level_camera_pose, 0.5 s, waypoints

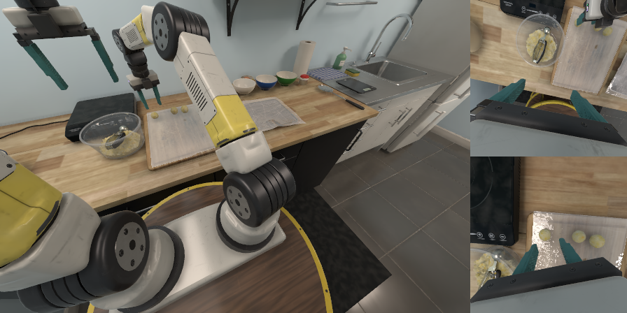R -403 391 712, -9 99 10, 75 0 66, 52. L -396 172 441, 0 100 0, 91 0 41, 110. Camera 496, 0 73 68, 100 0 0
R399598428491599510575500566052 L401543360500600500591500541110

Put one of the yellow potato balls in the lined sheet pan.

R394601430491599510575500566052
